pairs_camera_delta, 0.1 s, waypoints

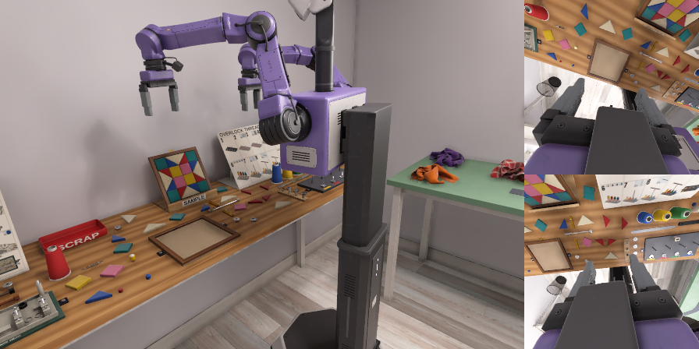R -48 -291 1373, 4 94 33, 68 -27 69, 63. L -326 -212 1040, 5 94 33, 59 -29 75, 94. Base. Camera 577, -5 -94 -33

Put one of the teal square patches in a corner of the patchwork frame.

R: position x=+39 y=+11 z=+63 rotation rx=+0.6 ry=+7.2 rz=+2.0 | L: position x=+0 y=+0 z=-1 | base forward=+0 left=+0 turn_left=-0.1
